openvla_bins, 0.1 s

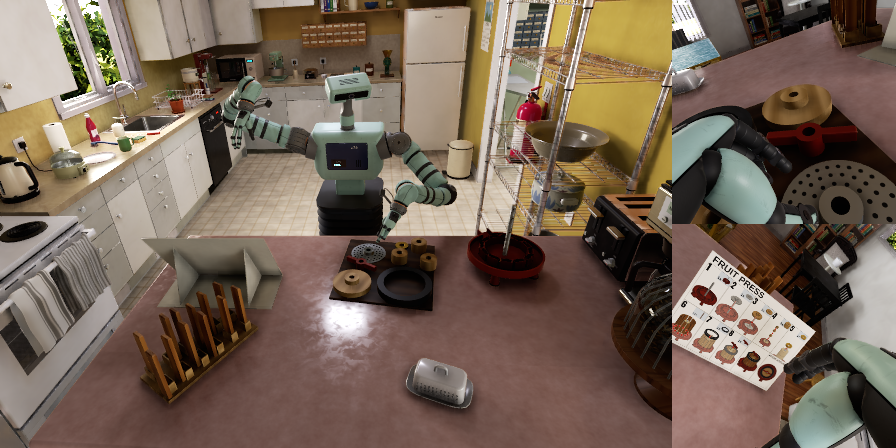R -344 -311 1501, 6 87 50, -42 47 -78, 81, tips 13 -10 103, 18 89 104, 3 90 105. L 160 50 1490, -45 73 51, 16 -50 85, 21, tips 12 -16 104, 13 -63 106, 5 -36 63. Base. Camera 879, -5 -87 -50

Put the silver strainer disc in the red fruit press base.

128 128 128 128 128 128 255 128 128 128 128 128 128 128 128 128 126 131 130 128 132 130 81 128 129 128 128 127 128 128 128 128 128 128 128
